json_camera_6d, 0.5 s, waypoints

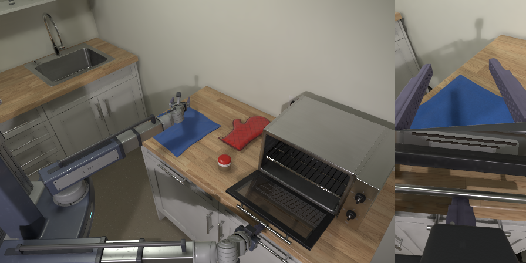R 241 354 1054, 63 -8 78, 72 42 -54, 0. L -93 -186 1618, 4 -45 89, 100 -2 -5, 80. Camera 1905, -5 -76 -65
{"right": {"position": [0.241, 0.354, 1.054], "rotation": [0.288, -0.902, -0.321, 0.724, 0.425, -0.544], "gripper": 0.000}, "left": {"position": [-0.093, -0.186, 1.618], "rotation": [-0.042, -0.891, -0.451, 0.998, -0.021, -0.051], "gripper": 0.080}}

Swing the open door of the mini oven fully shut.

{"right": {"position": [0.277, 0.259, 1.039], "rotation": [0.041, -0.812, -0.582, 0.725, 0.425, -0.542], "gripper": 0.000}, "left": {"position": [-0.091, -0.186, 1.621], "rotation": [-0.043, -0.893, -0.448, 0.998, -0.022, -0.053], "gripper": 0.080}}
